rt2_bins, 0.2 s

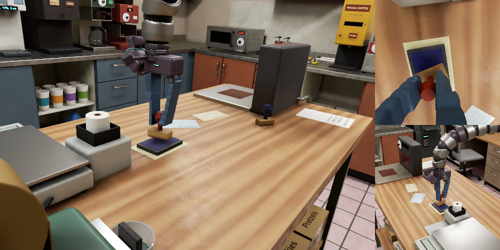R 629 -361 76, -1 0 -100, 97 -24 -1, 24. Camera 267 313 361, 34 -87 -36, -92 -39 7

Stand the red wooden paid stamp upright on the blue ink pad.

0 128 128 122 128 128 128 221
